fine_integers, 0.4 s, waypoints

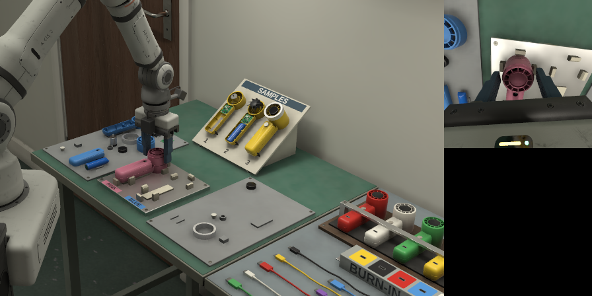R 482 -309 50, 0 0 -100, -59 -80 0, 60. Base. Camera -1230 -451 942, 89 -1 -45, 0 -100 2
48211,-30901,4999,29833,-9825,-41,5981,0,0,0

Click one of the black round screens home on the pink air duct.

47965,-31724,8234,29780,-10034,19,3781,-2,0,0
